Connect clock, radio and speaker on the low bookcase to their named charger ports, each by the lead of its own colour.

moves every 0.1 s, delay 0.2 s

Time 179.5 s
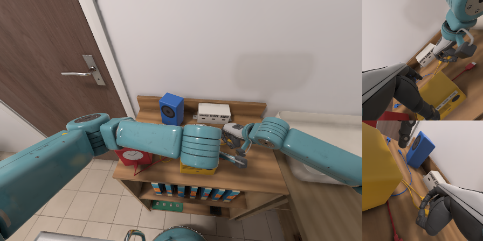C549 R548626328500600500462500592000t517539606i520552609m507545562e614576260 L515603307500600500491500400061t515505625i516401626m506456574e444573302 E506549

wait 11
R499500500 L500498501500501500500t500501500i499499500
R494500501 L497487505500507500500t500495500i499503500e490481509
R486500503 L494476510500513499500t500491499i499508500e479464516
R476499505 L490472517499516498500t500490495i500507499e469461514
R467499505500499500500 L487474522499516498500t500490490e464471507
R459499506 L485476525499517498500t501488484i501506491
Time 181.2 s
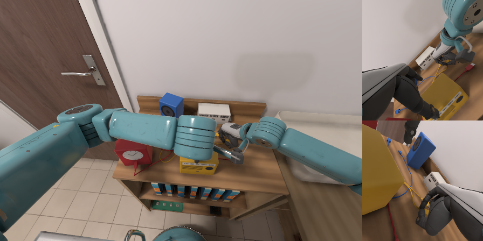C549 R544626329500600500462500592000t517539606i520552609m507545562e610578263 L513596310501600500478500402051t515498624i515408627m506456574e436562307 E506549

R454499507500499500500 L485477525499517499500t501490486i501510483
R453499507e464506525 L485477526499517499500t501489491i501510483
R453499506500499500500 L485478526499516498500t501490497i501509490e474493495
R452499504500498500500 L486478525499516498500t501489499i501510497e477496494
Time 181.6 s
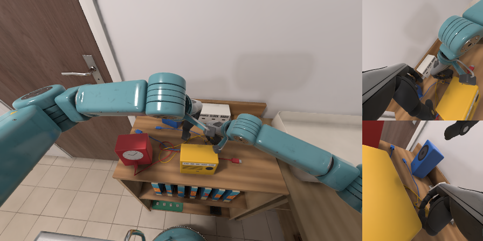C549 R526626332500600499461501592000t517539606i520552609m507545562e596582273 L507586321502600498454499411031t516484608i516420614m506456574e422554306 E506549

R452499502500497500500 L487480523500515499500t501491500i501511500
R452498499501496500500 L492488514500509499500i501512500
R454499493501496500500 L498497504500504500500i500505500
R458499483500494500500 L502504497500504500500t500496500i501505500
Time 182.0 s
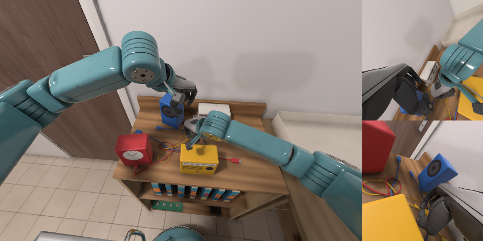C549 R503626333500600499457501590000t517538606i520552609m507545562e579583280 L501577331504600496435500424011t517471607i517434608m506456574e415552305 E506549

R465499473500491500500 L505509492500508500500t499504499i500503499
R476500463500489500500 L508514487499512499500t500496496i502511495m500500497
R487499456500488501500 L511516485499515499500t500499500i500501500m499500500
R497499453500487501500e513506493 L512518484499517499500m500500501
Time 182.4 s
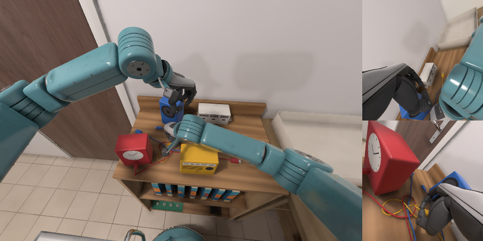C549 R488625324501600500448501585000t517538606i520552609m507545562e570586281 L503579329504600495429500430008t517470606i518439607m506456574e414554304 E506549

R504499453500486500500t502512493i501487491e519503493 L512518483498518499500t500500501i499499501m500500501
R511499455500484500500t503515491i502485489e524501492 L512518483498518499500i500499501m500500501
R517499458500483500500t503517489i503484487 L512518483498517499500t500499500
R522500463500483500500t504519488i504482486 L512519483498517499500
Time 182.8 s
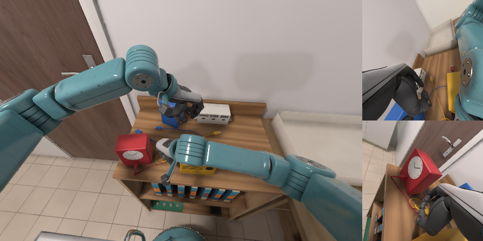C549 R487625304500600500432500573000t517538606i520552609m507545562e578588277 L507587322504600492413499450004t517468606i518441607m506457574e416559303 E506549

R525500467499482500500t504521486i505480484 L512519483499517499500
R526500470499482500500t504523484i505478482 L511520484499518499500
R525500475500484500500 L510521485498518499500
R516500485500490500500t505522484 L509522488498517500500
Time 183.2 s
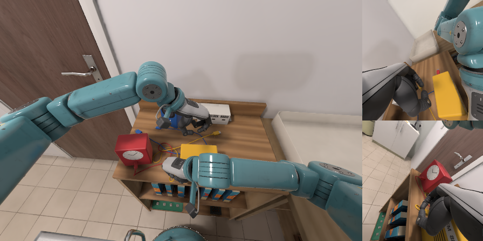C549 R497624289500600501415499553000t516539606i519552609m507545562e592585272 L513595314503599489403500474004t517467606i518440608m506457575e419564303 E506549

R506500495 L507522491498516500500
L503519495499513500500
L501516498499510500500
L500509499499506500500
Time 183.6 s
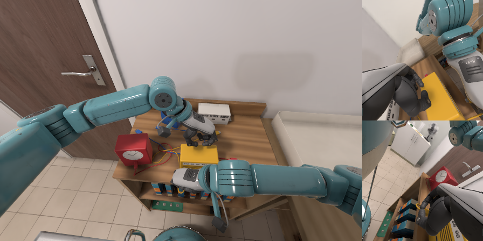C549 R503624283499600501409499542000t517539606i519552609m507545562e598584270 L516605309500599486400500501004t517467606i518440608m506457575e423569302 E506549

L500503500
hold
hold
hold
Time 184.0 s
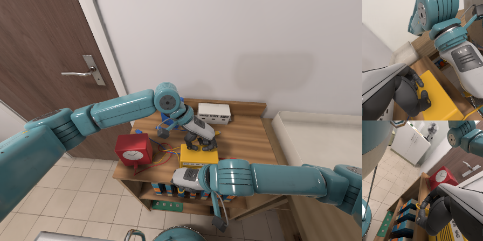C549 R503624283500600501409499543000t517539606i519552609m507545562e597584270 L516607309499599485400500506004t517467606i518440608m506457575e424570302 E506549

hold
hold
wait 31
R505502499500497501500 L500506500
R511505498501493503500 L500511500
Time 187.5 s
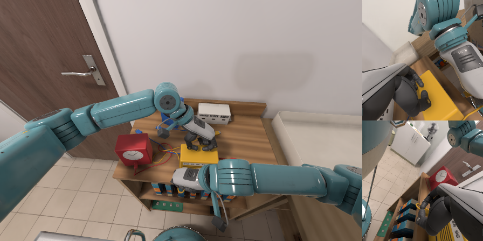C549 R503624283500600501409499543000t517539606i519552609m507545562e597584270 L516607309499599485400500506004t517467606i518440608m506457575e424570302 E506549

R516506497502491504500 L500511500
R518508497502490505500 L500507500
R519510499502489505500 L499508500
R518510501502489505500 L499509500i499499501
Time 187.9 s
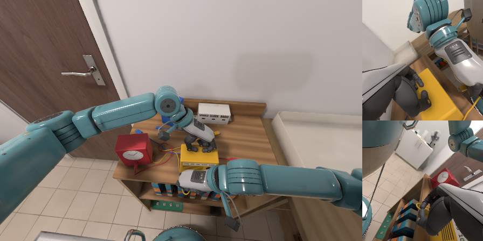C549 R508627283494600503405493531000t517539606i519552609m507545562e606580265 L516610309500599486400500506004t517467606i518440607m506457575e424571301 E506549

R513509505502490505500 Li499499501
R507508508501493504500
R503504507 L499509500t500500502
R501501503500499501500
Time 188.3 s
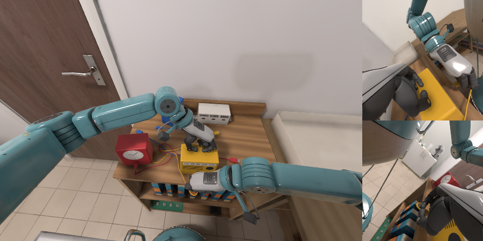C549 R514631284487599505402486517000t517539606i519552609m507545562e613575263 L516610309500599486400501506004t517467605i518440607m506457575e424571301 E506549

Lt501500502
R500500501 Li499499502
hold
Lt501500503
Li499498502
hold
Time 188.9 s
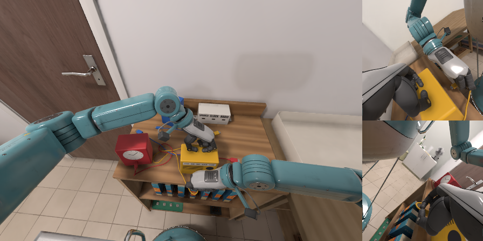C549 R514631285486599504402485516000t517539606i519552609m507545562e613574263 L516610309500599486400501506004t517467606i518439607m506457575e424571301 E506549

hold
Lt501501503i499498502
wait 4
R501500501
hold
Lt502501504
Li499497503
Lt502502504
hold
hold
Li499497502
hold
hold
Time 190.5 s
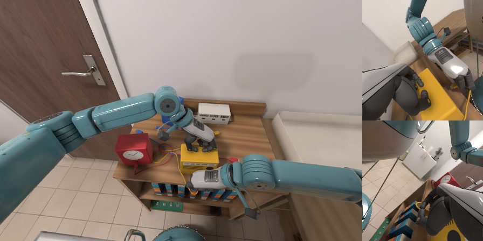C549 R514631285486599504402485516000t517539606i519552609m507545562e613574263 L516610309500599486400501506003t518467606i518440608m506457575e424571301 E506549

Lt502503503
hold
hold
hold
Lt501503503
hold
Lt501503502
hold
hold
hold
Lt501502502i498496502
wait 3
Li498496503
Li498495503
hold
R501501506498499500500 Lt501501502
R502501513497498501500e499488512
R502500513498498502500
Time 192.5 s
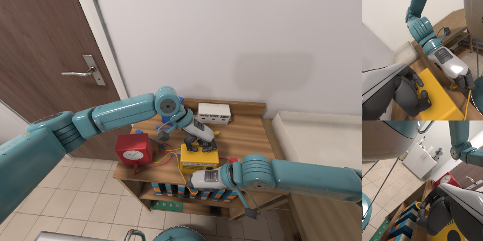C549 R514631286486599503402485516000t517539606i519552609m507545562e613574264 L516610309500599486400501506004t518467606i518440607m506457575e424571301 E506549

R501500509499499501500
R501500506
R500500505 Li498495504
R500500505
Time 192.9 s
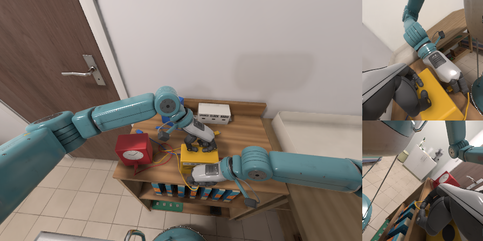C549 R514631289484599501402484514000t517539606i519552609m507545562e612570267 L516610309500599486400501506004t518467606i518439607m506457575e424571301 E506549

hold
R501498504
R501497504
R500498504
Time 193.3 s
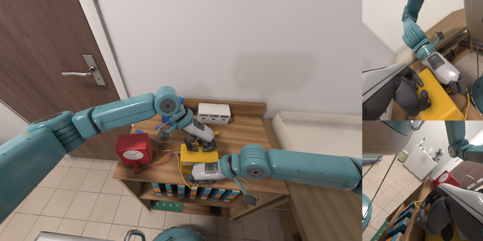C549 R514631290484599501402485514000t517539606i519552609m507545562e612570267 L516610309500599486400501506004t518467606i518439607m506457575e424571301 E506549

R499501504
R500502504 Li498494504
R501502503
R503501503
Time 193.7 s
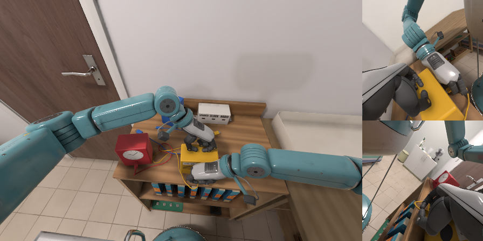C549 R514631290484599501402484514000t517539607i519552609m507545562e612570268 L516610309500599486400501506004t518467606i518439607m506457575e424571301 E506549

R504499503
R502498503
R500499503
hold
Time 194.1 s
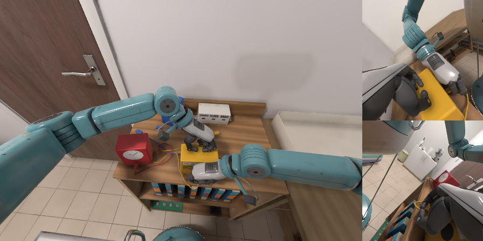C549 R515631290484599501402484514000t517539607i519552609m507545562e612570267 L516610309500599486400501506004t518467606i518439608m506457575e424571301 E506549

hold
hold
Lt501502501
hold
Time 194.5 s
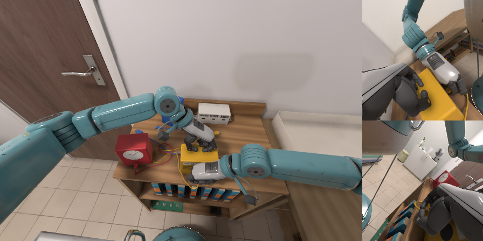C549 R514631290484599501402484514000t517539607i519552609m507545562e612570267 L516610309500599486400501506004t518467606i518439608m506457575e424571301 E506549

hold
R500500503
Lt501501501
Li498493505
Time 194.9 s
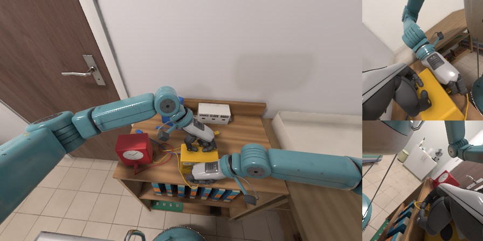C549 R514631291484599501402484514000t517539607i519552609m507545562e612570267 L516610309500599486400501506004t518467605i518440607m506457575e424572301 E506549

hold
hold
hold
hold
Lt501500501
Li498492505
Lt501500500
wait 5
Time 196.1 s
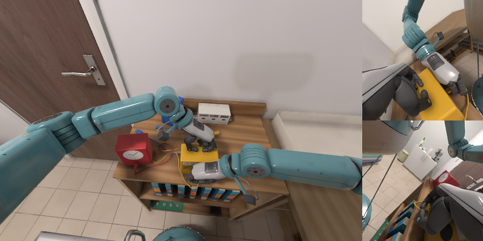C549 R514631291484599501402484514000t517539607i519552609m507545562e612570267 L516610309501599486400501506004t518467605i518439607m506457575e424572301 E506549

Lt500501500
hold
hold
Lt499500501
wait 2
R500498502 Lt499500501
R500497502 Li497492506
R500497503
R500498505 L499510498t499500502
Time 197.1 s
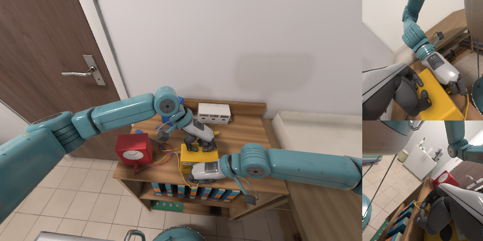C549 R514630291485599501402485514000t517539607i519552609m507545562e612570268 L516610309501599486400501506004t518467606i518439608m506457575e424572301 E506549

R500498507 L499511497
R501498507 L499511496
R501498508 L499512494t499501501i498492505
R501498510 L499513493e499502499
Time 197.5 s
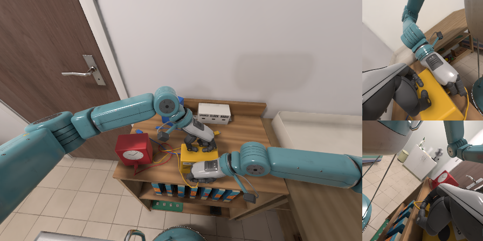C549 R514630291485599500402485514000t517539607i519552609m507545562e612570268 L516610309501599486400501505003t518466606i518439608m506457575e424572301 E506549

R502498511 L499514492
R502498511
Lt502501501
hold
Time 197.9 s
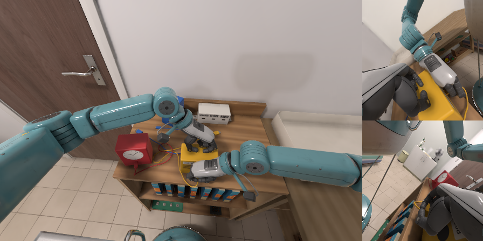C549 R514630292484599500402485514000t518539607i519552609m507545562e612569269 L516610308501599486400502505004t516467606i518438608m506457575e423571301 E506549

Li498494504
Li498495504
Lt502501502
Li499496503
Lt501499500i500502500m500500499
Lt502496499i501505498m500500497
Lt502494498i502508497
Lt502492497i502509496m500500497
Li501506498m500500497
